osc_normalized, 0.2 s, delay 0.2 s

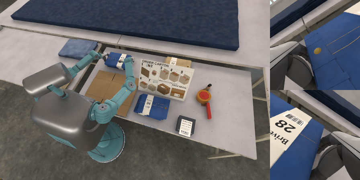R 740 -138 777, 2 20 -98, 100 -7 0, 64, tips 13 7 124, 20 86 126, 4 87 125. L 738 121 778, 2 -20 -98, -100 -9 0, 64, tips 14 -7 124, 21 -86 126, 3 -87 126. Base. Camera -71 -587 1850, 43 25 -87, 32 -94 -11

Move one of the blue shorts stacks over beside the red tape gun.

[0.000, 0.044, 0.016, 0.000, 0.000, 0.000, -0.35, 0.008, -0.004, -0.001, 0.000, 0.000, 0.000, 0.000, 0.000, 0.000, 0.000, -0.045, 0.013, 0.000, 0.000, 0.000, -0.35, 0.000, 0.000, 0.000, 0.000, 0.000, 0.000, 0.006, 0.001, -0.002, 0.000, 0.000, 0.000]
